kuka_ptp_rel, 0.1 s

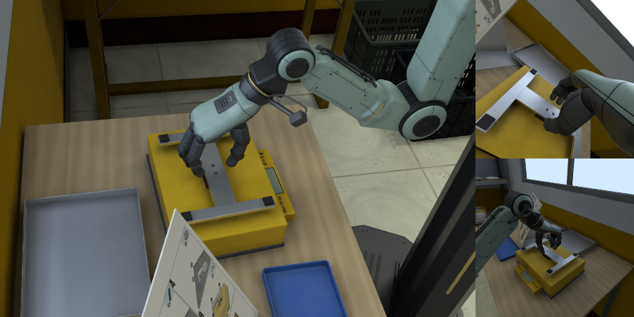R joints -32 -3 130 0 -90 -2, 441 247 122, 2 -1 -100, 83 56 1, 45, tips 20 24 148, 31 88 150, 8 88 150, -13 48 79. Torso joints 669. Base. Camera 241 959 951, 14 -66 -74, -95 -30 8

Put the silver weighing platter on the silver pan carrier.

GRIP(44.4)
SET_thumb({thumb_x -0.1, thumb_y 1.5, thumb_z 0.1})
